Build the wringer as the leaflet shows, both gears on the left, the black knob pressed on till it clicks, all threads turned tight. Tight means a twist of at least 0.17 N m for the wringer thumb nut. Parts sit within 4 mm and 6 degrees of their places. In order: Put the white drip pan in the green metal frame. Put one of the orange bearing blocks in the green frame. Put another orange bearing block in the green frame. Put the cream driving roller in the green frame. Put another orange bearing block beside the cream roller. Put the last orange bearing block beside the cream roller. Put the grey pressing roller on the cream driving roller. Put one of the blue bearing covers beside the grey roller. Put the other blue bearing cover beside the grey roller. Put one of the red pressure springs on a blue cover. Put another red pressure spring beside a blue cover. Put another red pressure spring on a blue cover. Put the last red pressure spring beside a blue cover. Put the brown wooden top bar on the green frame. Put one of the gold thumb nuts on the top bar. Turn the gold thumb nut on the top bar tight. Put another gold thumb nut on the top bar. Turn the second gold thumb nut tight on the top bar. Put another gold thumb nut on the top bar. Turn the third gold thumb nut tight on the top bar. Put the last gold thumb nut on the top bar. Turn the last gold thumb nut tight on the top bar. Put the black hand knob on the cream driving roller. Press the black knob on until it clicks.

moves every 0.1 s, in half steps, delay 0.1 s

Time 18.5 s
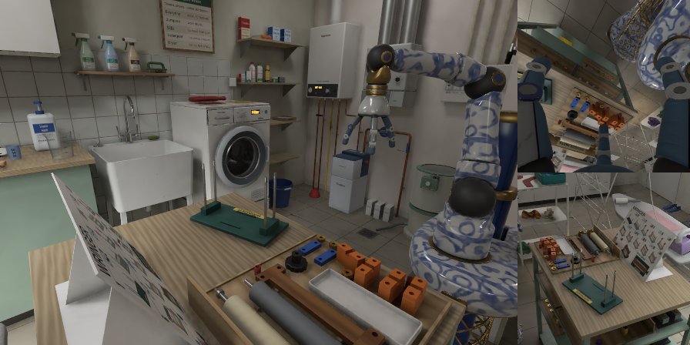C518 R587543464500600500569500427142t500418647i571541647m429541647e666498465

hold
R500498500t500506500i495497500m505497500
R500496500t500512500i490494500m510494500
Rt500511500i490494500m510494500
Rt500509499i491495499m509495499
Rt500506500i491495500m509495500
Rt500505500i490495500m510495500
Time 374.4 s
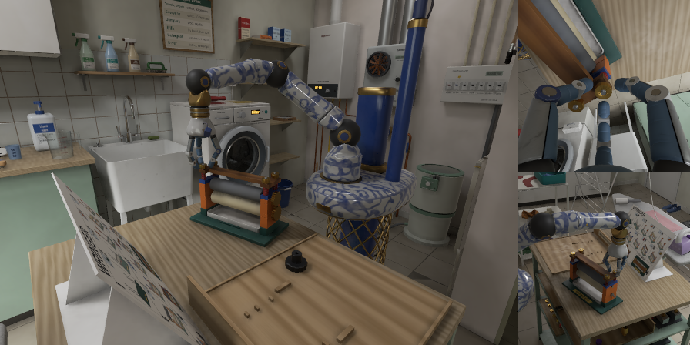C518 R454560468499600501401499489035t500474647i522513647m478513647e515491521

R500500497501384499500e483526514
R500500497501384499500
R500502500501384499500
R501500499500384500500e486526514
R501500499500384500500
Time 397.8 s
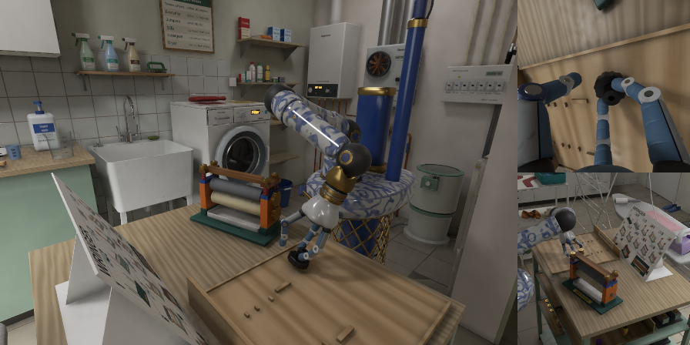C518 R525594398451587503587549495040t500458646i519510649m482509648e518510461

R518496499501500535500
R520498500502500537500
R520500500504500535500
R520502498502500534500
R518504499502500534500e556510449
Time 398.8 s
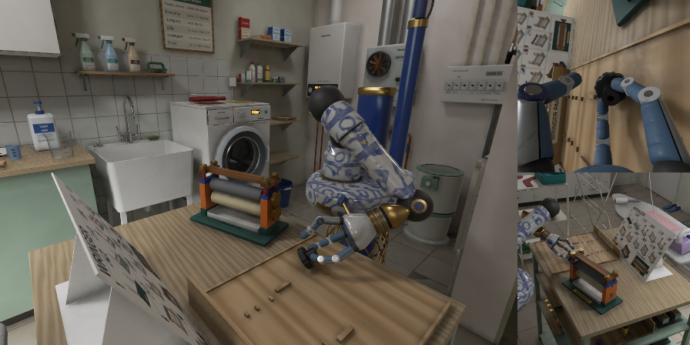C518 R534594397411546504546589497039t500458646i519509649m482508648e546512437

R511510500500500492500e513490499
R506508500500500477500e494472517
R499504501499500467500e472464532
R496502501498500463500
R497500500498500460500
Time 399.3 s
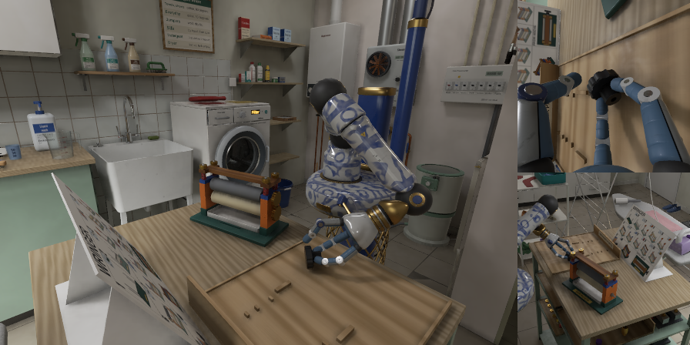C518 R535596397422563504563578496039t500458646i518509649m482508648e543505442

R497502500498500460500
R497502500498500460500
R496502501499500462500
R493500501498500463500
R492500500498500463500
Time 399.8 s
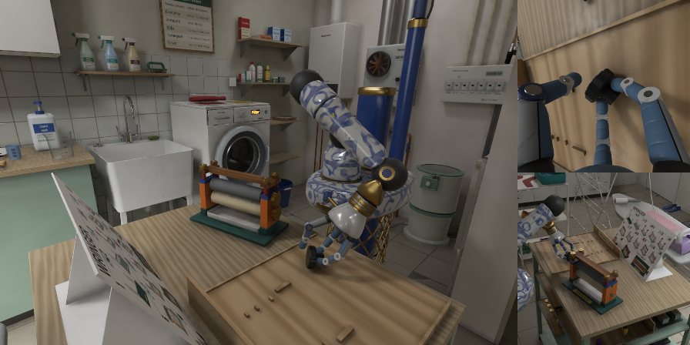C518 R535597398449586503586551495039t500458646i518509649m482507648e531500454

R492502500499500462500e447512546
R493504501498500460500
R493504501498500460500
R493504501498500463500
R494506500498500463500
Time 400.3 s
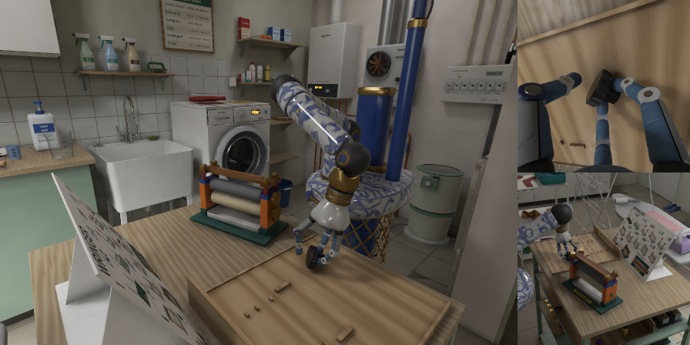C518 R535598398481598501598519495039t500458646i518510649m482508648e518504465

R494506500499500462500
R493506501499500462500
R493506501498500463500
R494506500498500463500
R496504501498500472500
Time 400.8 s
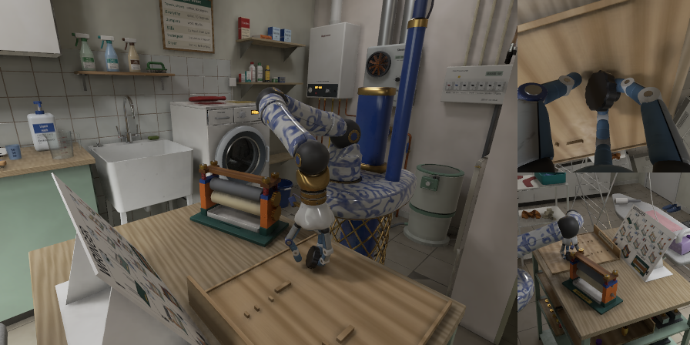C518 R534600398516599499599484495039t500458646i518510649m482508648e508516474

R499504501499500482500e483532514
hold
R500502500500500497500
hold
hold
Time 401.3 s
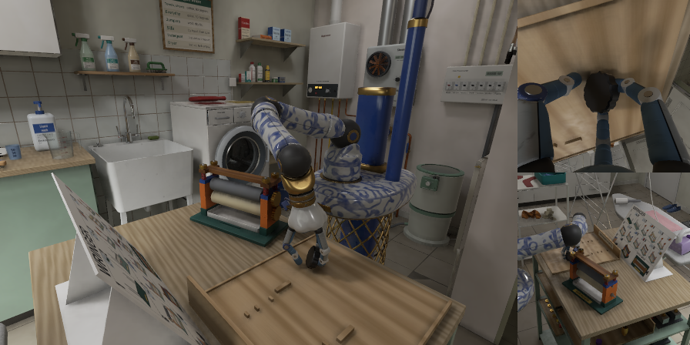C518 R534600398524597499597476495039t500458646i518510649m482508648e505520476

Rt500504502
Rt500503502
Rt500503502
Rt500504501
Rt500505501
Rt500506500
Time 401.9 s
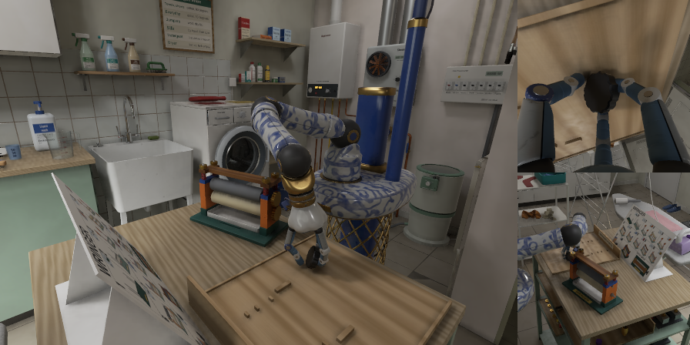C518 R534600398524597499597476495035t500464649i518510649m482509648e505520476

Rt500507500
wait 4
Rt500508499
hold
Rt500508499
Rt500509498
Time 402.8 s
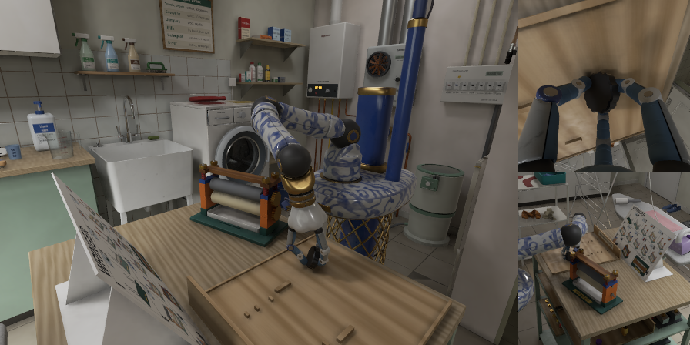C518 R534600398524597499597476495030t500473649i518511649m482510648e505520476

Rt500511497
Rt500512496i497497499m503497499
hold
hold
hold
hold
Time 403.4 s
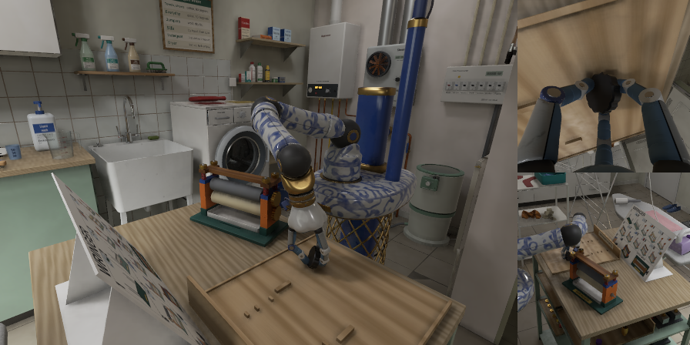C518 R534600398524597499597476495029t500477649i518513649m482511648e505520476

Rt500510497
hold
Rt500512496
Rt500513495
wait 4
R501480501
R501460507
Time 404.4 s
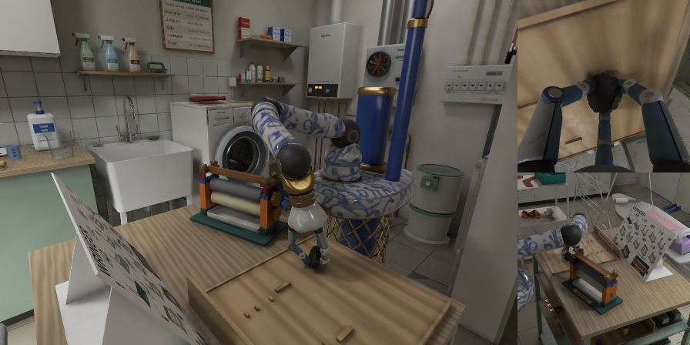C518 R534600398524597499597476495027t500480648i518513650m482512649e505519476

R499454531499504499500t500504499
R499458562496508496500t500507499e484472573
R497468595494512494500e479474611
R496478617493514493500t500509497
R497480630492516491500t500512495
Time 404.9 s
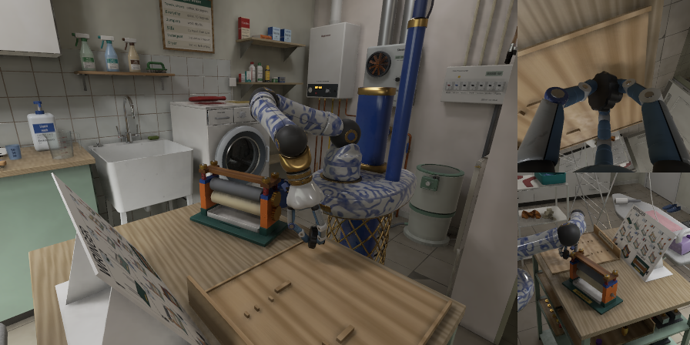C518 R534590413526596493596473489026t500481649i518513650m482512649e502511499

R496480634493516490500
R493482637493516490500e524496669
R490484637492516491500e539510673
R478486633490514493500
R455488629487514490500
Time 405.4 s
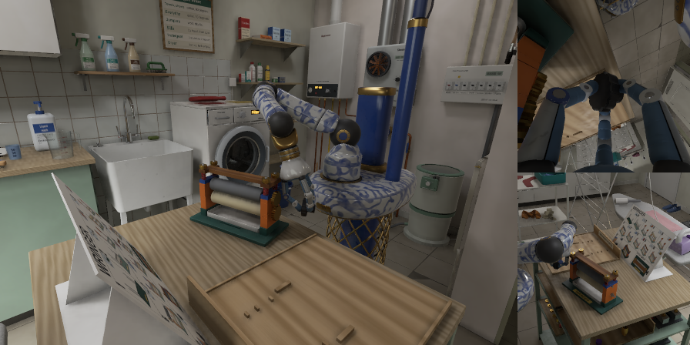C518 R533585448530594482592467477026t500483648i518514650m482513649e511509543

R434490613487512493500
R413494597487510496500
R395498584487508498500e549554575
R387500578487508501500e534552550
R385500577487508501500e525548537
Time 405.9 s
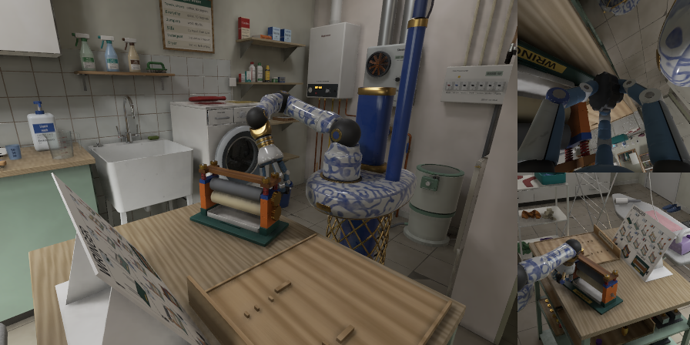C518 R512583475531589467587459473026t500483648i518514650m482513649e527522570

R384500575489508503500e515540524
R384502575489508503500e503538511
R385502574489508503500
R385502574486508503500
R384504567486506503500
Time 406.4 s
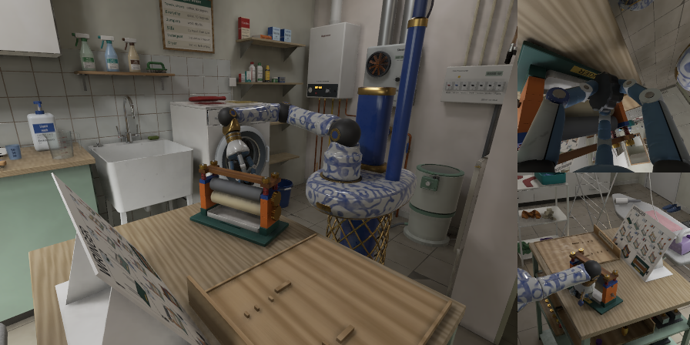C518 R482583495528585454586457472026t500483648i518514650m482513649e528532573

R383508543487506504500e455532465
R387514509489506505500e443532449
R402520470490504507500e439530439
R419522439490502507500
R435522429491502508500
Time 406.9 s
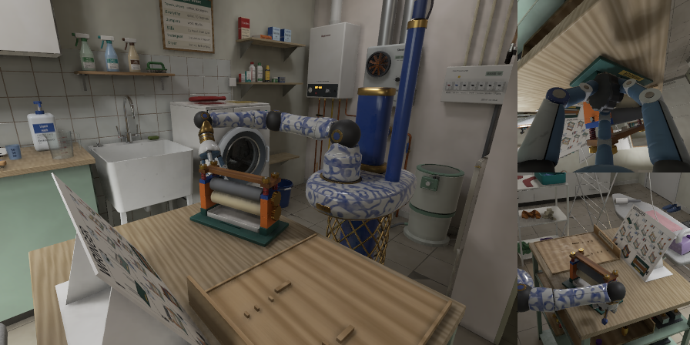C518 R454585498523579443586456474026t500483648i518514650m482513649e514540559

R449520435493502507500
R461516448
R471512461497502503500
R485506478
R494502494
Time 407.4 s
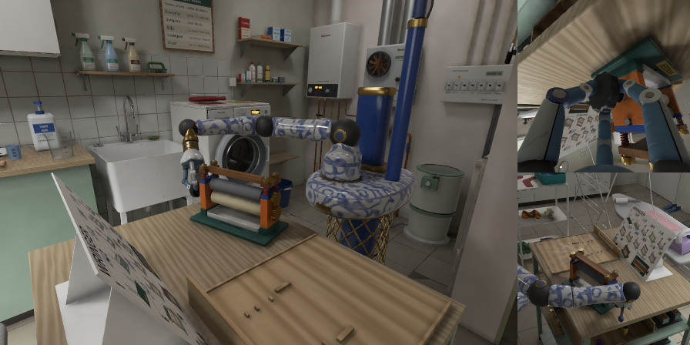C518 R442589484520577439588458476026t500483648i518514650m482513649e506542548

R499500499500500503500
hold
hold
hold
R500498500503504503500
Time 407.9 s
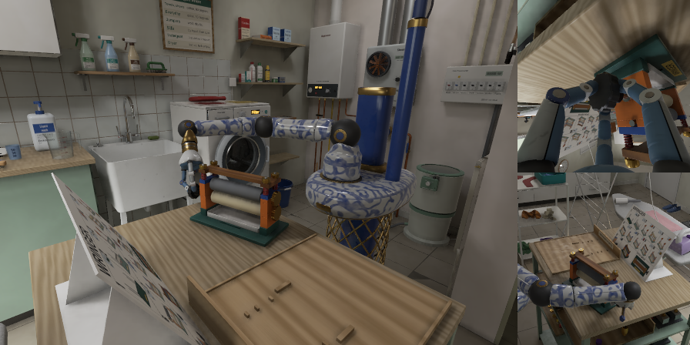C518 R442590484519577439588459476026t500483648i518514650m482513649e506542549

R503496500504506507500
R506496500505508509500
R506496500505508509500
R506496497504506507500e514496520
R507496496503504506500
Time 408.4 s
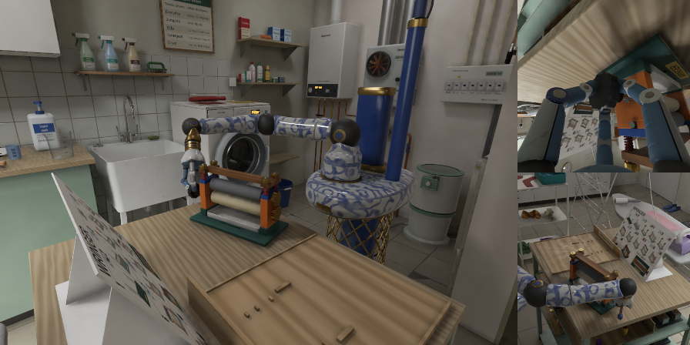C518 R443589484511580442589466469026t500483648i518514650m482513649e510540554

R507498496
R510498496
R510500493
R510500493
R507500496
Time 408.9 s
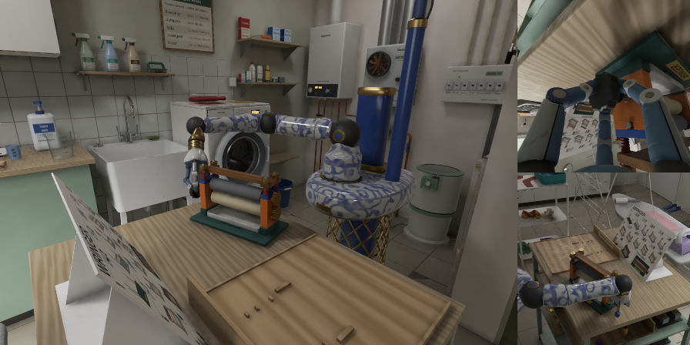C518 R445589482508581442589468468026t500483648i518514650m482513649e511539556

hold
hold
Rt500502498
R504500499t500503497
R507500496t500505496
R509500495t500509495
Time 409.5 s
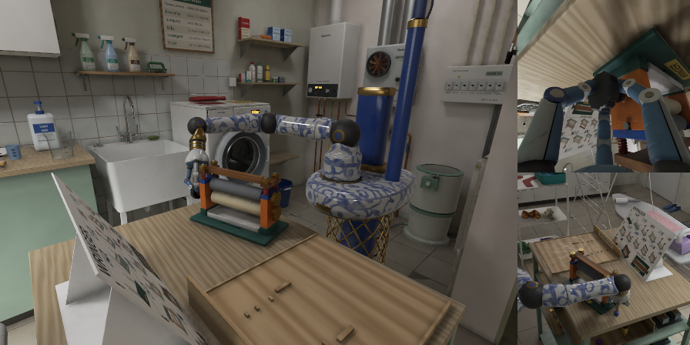C518 R446589482508581442589468468026t500481647i518513650m481511649e512539557

R510500493t500512494m504497498
R509500495t500515494
hold
hold
Rt500502500
Rt500500501i500499500m500499500
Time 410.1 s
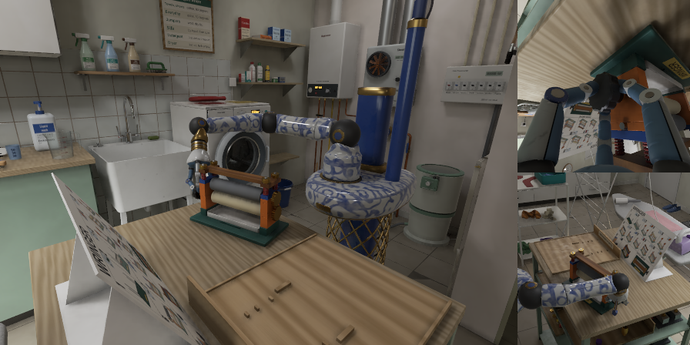C518 R447589481508581442589468468025t500484646i518514650m482513649e512539558

Rt500492500i511507500m487508500
Rt500489498i515510500m486509499
Rt500488496i515510500m486509499
Rt500497498i504502499m495503499
Rt500503500i498497498m501498499
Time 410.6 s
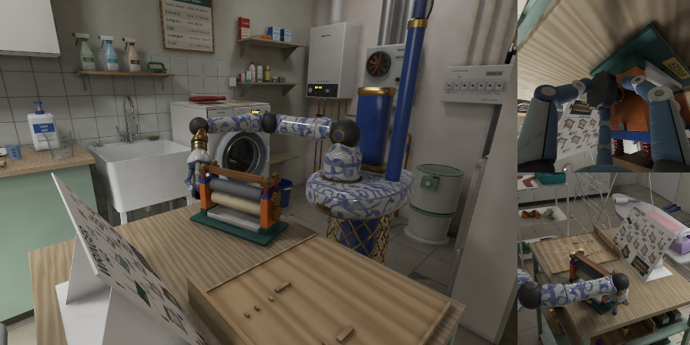C518 R448589481508581442589468468055t500471645i532522650m468521648e512539558

Rt500506502i496495498
Ri498496498m502497499
hold
hold
R500498500i501500499m500499500
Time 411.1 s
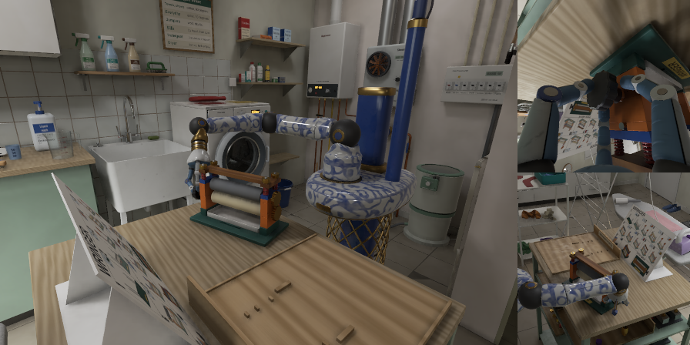C518 R448589481508581442589468468045t500477647i529517647m471518647e512539558

R501496501
R506492503
R507490504
R507492504
R503496503
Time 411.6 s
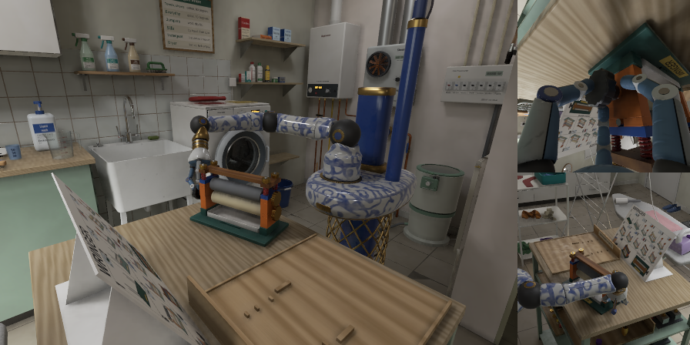C518 R449587481508581442589468468045t500477647i529517646m470517647e513538559

Rt500501500
R500498500
hold
Rt500510500
Rt500528490
